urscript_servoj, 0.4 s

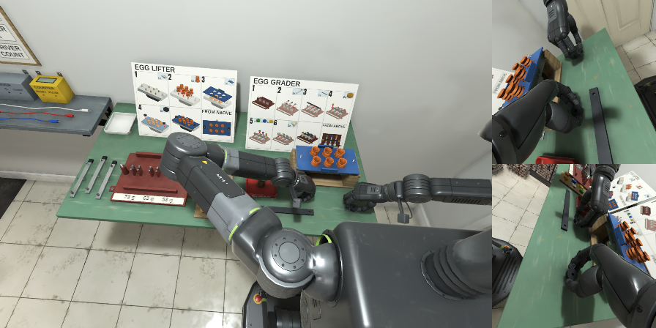R joints 80 54 -114 125 56 -32 13, 319 -108 30, 1 0 -100, 34 94 0, 20, tips 15 30 124, 24 65 125, 6 65 125, -10 41 57, -22 41 52. L joints 87 48 -120 120 61 -27 14, 340 92 29, 0 0 -100, -33 94 0, 20, tips 15 -29 124, 23 -65 125, 6 -64 125, -10 -40 58, -21 -40 53. Torso joints 358. Base. Camera -103 303 842, 58 0 -81, 6 -100 4
servoj([1.4000, 0.9440, -1.9831, 2.1841, 0.9804, -0.5535, 0.2319]) # right
rq_move(202) # right
set_thumb([0.015, 0.030, 0.124]) # right
set_index([0.024, 0.065, 0.125]) # right
set_middle([0.006, 0.065, 0.125]) # right
set_ring([-0.010, 0.041, 0.057]) # right
set_little([-0.022, 0.041, 0.052]) # right
servoj([1.5188, 0.8322, -2.0997, 2.0974, 1.0564, -0.4669, 0.2522]) # left
rq_move(202) # left
set_thumb([0.015, -0.029, 0.124]) # left
set_index([0.023, -0.065, 0.125]) # left
set_middle([0.006, -0.064, 0.125]) # left
set_ring([-0.010, -0.040, 0.058]) # left
set_little([-0.021, -0.040, 0.053]) # left
set_torso([0.358])
set_base([0.000, 0.000, 0.0000])

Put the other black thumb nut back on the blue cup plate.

servoj([1.6390, 0.9859, -1.9269, 2.2625, 1.3181, -0.6715, 0.1157]) # right
rq_move(240) # right
set_thumb([0.016, 0.043, 0.120]) # right
set_index([0.022, 0.058, 0.123]) # right
set_middle([0.006, 0.058, 0.122]) # right
set_ring([-0.010, 0.042, 0.056]) # right
set_little([-0.022, 0.041, 0.051]) # right
servoj([1.7688, 0.8652, -2.0943, 2.1802, 1.3649, -0.5490, 0.1398]) # left
rq_move(243) # left
set_thumb([0.015, -0.040, 0.122]) # left
set_index([0.023, -0.060, 0.124]) # left
set_middle([0.006, -0.057, 0.123]) # left
set_ring([-0.010, -0.041, 0.056]) # left
set_little([-0.021, -0.041, 0.051]) # left
set_base([0.000, 0.000, 0.0001])
